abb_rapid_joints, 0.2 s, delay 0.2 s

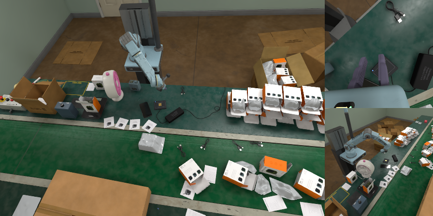R joints -12 49 27 91 -14 67 38, 478 315 135, -41 22 -89, 45 90 1, 28. Torso joints 506. Base. Camera 1488 549 1312, -56 -16 -81, -13 99 -10
MoveAbsJ [-11.7,49.4,27.2,91.4,-13.9,66.6,38.1], vmax, fine, tool0;
g_MoveTo 27.6;
Set_torso [505.6];
Set_base [0.0,0.0,0.0];

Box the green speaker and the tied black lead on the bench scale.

MoveAbsJ [-24.2,56.7,27.5,80.8,-22.5,74.3,32.5], vmax, fine, tool0;
Set_base [-0.1,0.1,0.0];
